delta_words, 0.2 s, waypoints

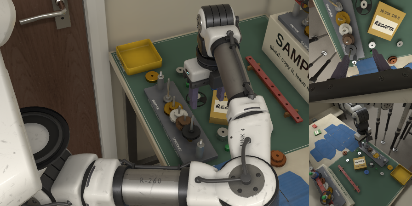R 132 770 724, 1 100 -1, 93 -1 37, 59. Base. Camera 908, 1 74 68, 100 -1 0

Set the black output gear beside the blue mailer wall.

R left 33 down 69 near 25 tipaway 0 B500500500
